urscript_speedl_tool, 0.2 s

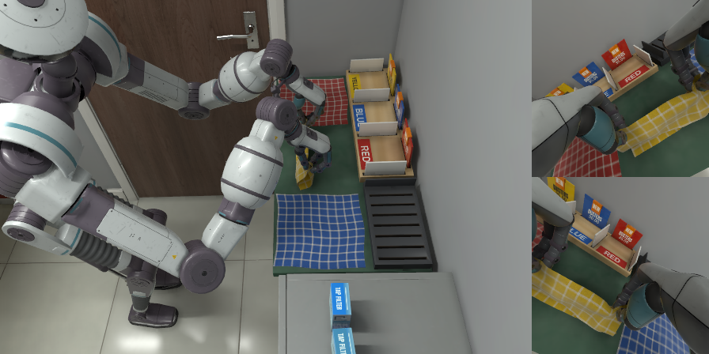R 49 1044 874, -13 99 0, 99 13 -4, 0, tips 17 51 151, 30 65 155, 6 71 152. L 50 1041 1063, -14 99 1, -99 -14 3, 0, tips 22 -48 152, 31 -66 154, 6 -63 153. Base. Camera 1125, -6 78 62, 100 8 0

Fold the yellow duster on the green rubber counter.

speedl(in_tool([0.000, 0.031, 0.014, 0.13, -0.01, -0.02]), a=5) # right
rq_move(255) # right
set_thumb([0.000, 0.000, 0.000]) # right
set_index([0.000, 0.000, 0.000]) # right
set_middle([0.000, 0.000, 0.000]) # right
speedl(in_tool([-0.003, -0.029, 0.019, -0.12, 0.00, 0.00]), a=5) # left
rq_move(255) # left
set_thumb([0.000, 0.000, 0.000]) # left
set_index([0.000, 0.000, 0.000]) # left
set_middle([0.000, 0.000, 0.000]) # left
set_base([0.000, 0.000, 0.00])
